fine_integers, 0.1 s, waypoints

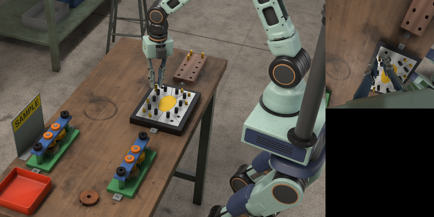R 478 56 70, 1 0 -100, -68 -73 -1, 17. Base. Camera -248 1374 1126, 37 -70 -62, -87 -49 3
47807,5615,7043,-29208,11448,-95,1660,0,0,0

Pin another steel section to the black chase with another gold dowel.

47792,5619,8561,-29192,11280,-55,1662,-4,-14,1
